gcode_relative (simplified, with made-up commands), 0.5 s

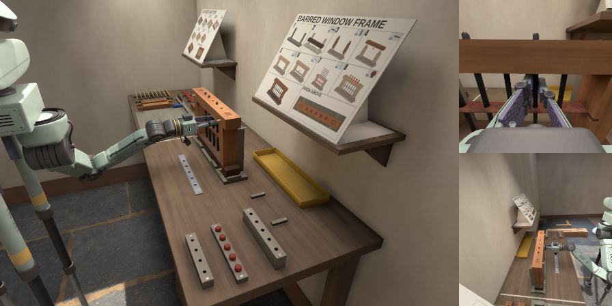R 794 141 195, 100 1 0, 1 -100 0, 9. Base. Camera 444 -871 622, 33 81 -48, 93 -38 0

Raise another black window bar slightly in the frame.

G91 G1 X-1.7 Y-0.1 Z1.5 A-0.1 B1.6 C0.0 S0.0
